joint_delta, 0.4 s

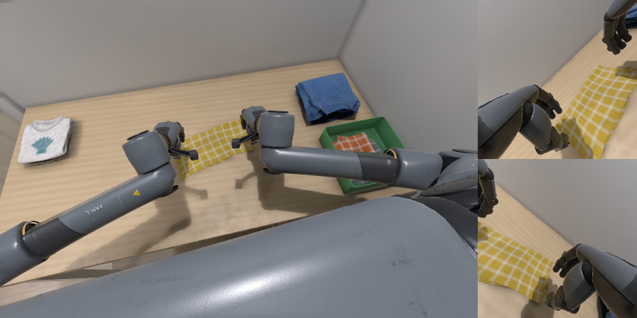R joints 14 56 -56 127 0 -69 77, 474 -151 99, 8 1 -100, 100 -3 8, 40, tips 17 19 124, 26 75 125, 6 75 125, -15 75 121. L joints 25 48 -64 122 3 -70 69, 481 71 99, 7 1 -100, -98 19 -7, 38, tips 17 -19 123, 26 -74 125, 6 -74 125, -15 -75 121. Torso joints 712. Base. Camera 111 -17 667, 44 -12 -89, -26 -96 0

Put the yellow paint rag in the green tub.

R507456490494486429529501t500500500i500499500m500500500r500500500 L540528497482579582417501t500500500i500500500m500500500r500500500 B500500500
